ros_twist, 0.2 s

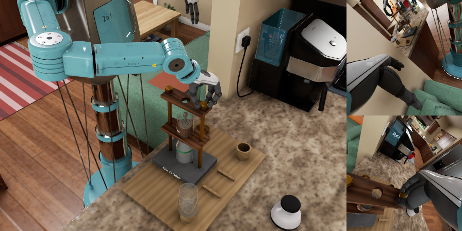R 532 -199 329, 0 -1 -100, 63 78 -1, 16, tips 15 31 124, 21 62 125, 4 64 125. L 200 510 244, 0 0 -100, -64 77 0, 96, tips 15 12 123, 21 -106 124, 4 -106 125. Base. Camera 772 -912 938, -32 68 -66, 91 42 -1

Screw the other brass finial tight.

right_twist: {linear: {x: 0.001, y: 0.002, z: -0.001}, angular: {x: -0.02, y: 0.00, z: -1.47}}
right_gripper: {position: 0.002}
right_thumb: {thumb_x: 0.000, thumb_y: 0.000, thumb_z: 0.000}
right_index: {index_x: 0.000, index_y: 0.000, index_z: 0.000}
right_middle: {middle_x: 0.000, middle_y: 0.000, middle_z: 0.000}
left_twist: {linear: {x: 0.000, y: 0.000, z: 0.000}, angular: {x: 0.00, y: 0.00, z: 0.00}}
left_gripper: {position: 0.096}
left_thumb: {thumb_x: 0.000, thumb_y: 0.000, thumb_z: 0.000}
left_index: {index_x: 0.000, index_y: 0.000, index_z: 0.000}
left_middle: {middle_x: 0.000, middle_y: 0.000, middle_z: 0.000}
cmd_vel: {linear: {x: 0.000, y: 0.000}, angular: {z: 0.00}}
